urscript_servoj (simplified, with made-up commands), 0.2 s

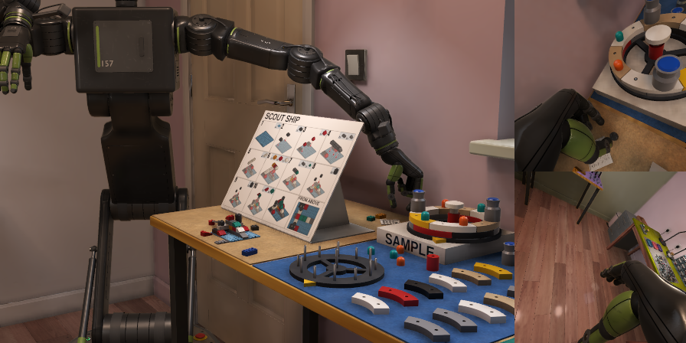R joints 75 43 -57 117 -125 98 -120, 492 -164 353, 0 0 -100, 100 0 0, 96, tips 15 -12 123, 21 106 124, 4 106 125, -13 107 122, -28 104 102. L joints 52 68 -81 42 75 -42 76, 426 720 57, 17 -19 -97, -9 -98 17, 11, tips 15 -28 124, 15 -66 126, 6 -43 74, -10 -40 66, -22 -40 59. Torso joints 474. Base. Camera 1983 328 416, -98 2 -17, 3 100 -1
right: servoj([1.3066, 0.7578, -0.9962, 2.0380, -2.1806, 1.7190, -2.0978])
right: rq_move(0)
right: set_thumb([0.015, -0.012, 0.123])
right: set_index([0.021, 0.106, 0.124])
right: set_middle([0.004, 0.106, 0.125])
right: set_ring([-0.013, 0.107, 0.122])
right: set_little([-0.028, 0.104, 0.102])
left: servoj([0.9090, 1.1823, -1.4134, 0.7279, 1.3134, -0.7251, 1.3197])
left: rq_move(225)
left: set_thumb([0.015, -0.028, 0.124])
left: set_index([0.015, -0.066, 0.126])
left: set_middle([0.006, -0.043, 0.074])
left: set_ring([-0.010, -0.040, 0.066])
left: set_little([-0.022, -0.040, 0.059])
set_torso([0.474])
set_base([0.000, 0.000, 0.0000])

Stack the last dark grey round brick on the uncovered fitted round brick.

right: servoj([1.3059, 0.7577, -0.9971, 2.0360, -2.1817, 1.7175, -2.0991])
left: servoj([0.8523, 1.2127, -1.5017, 0.8610, 1.0602, -0.5777, 1.6466])
left: rq_move(224)
left: set_middle([0.006, -0.043, 0.073])
left: set_ring([-0.010, -0.041, 0.065])
left: set_little([-0.021, -0.040, 0.059])
set_base([0.000, 0.000, 0.0001])
